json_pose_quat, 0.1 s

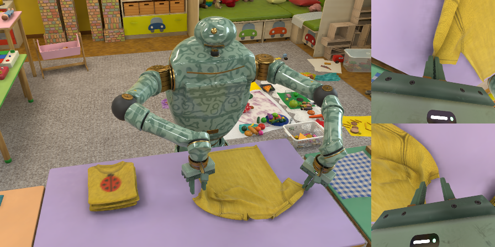R 557 -180 800, -1 0 -100, 20 -98 -1, 36. L 614 236 767, -22 -15 -97, -80 -53 26, 3. Base. Camera 1423 -425 1683, -81 19 -55, 23 97 -1
{"right": {"position": [0.557, -0.180, 0.800], "rotation": [0.002, -0.995, -0.102, 0.007], "gripper": 0.036}, "left": {"position": [0.614, 0.236, 0.767], "rotation": [0.116, 0.874, -0.469, -0.061], "gripper": 0.003}, "base": [0.000, 0.000, 0.000]}

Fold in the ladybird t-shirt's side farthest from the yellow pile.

{"right": {"position": [0.560, -0.186, 0.788], "rotation": [0.002, -0.995, -0.097, 0.003]}, "left": {"rotation": [0.117, 0.873, -0.469, -0.061], "gripper": 0.000}}
